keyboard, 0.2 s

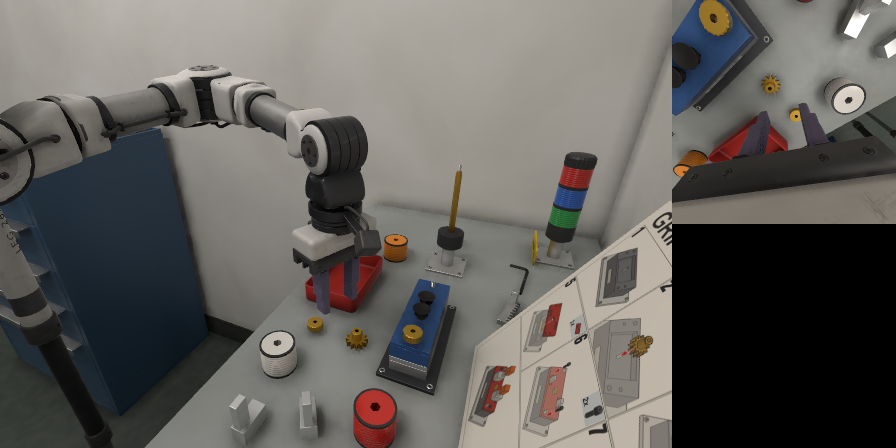R -5 327 426, 0 100 0, -78 0 -63, 40. Base. Camera 409, -1 44 90, 100 2 0

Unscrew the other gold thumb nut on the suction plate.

> d13 r10 s8 e22
